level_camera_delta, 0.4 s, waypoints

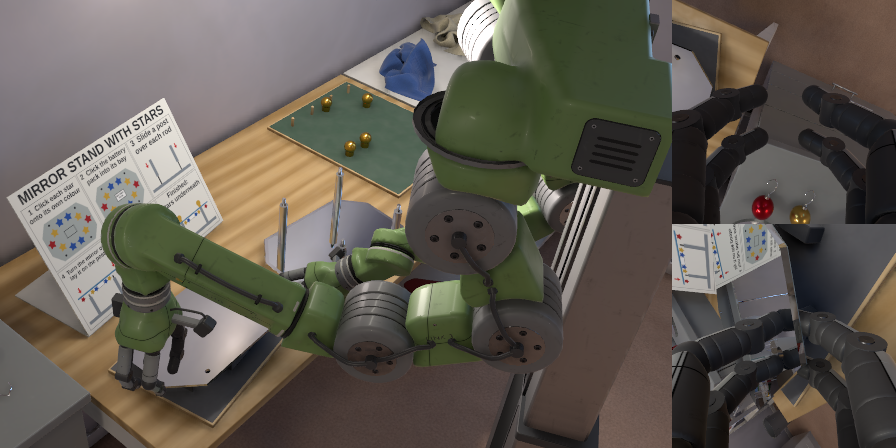R -16 1076 1048, -74 67 7, 66 75 -7, 0, tips 18 -6 142, 18 7 146, -18 8 146, -18 -8 142. L -180 900 737, 0 100 0, -27 0 -96, 24, tips 18 20 147, 18 -20 146, -18 -20 147, -18 20 146. Base. Camera 1172, 5 64 77, 100 -8 0

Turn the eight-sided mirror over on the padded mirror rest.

R506528499501501500500t500526484i500450445m500449442r500550451 L500500500500500500500t500500500i500500500m500500500r500500500 B500501500
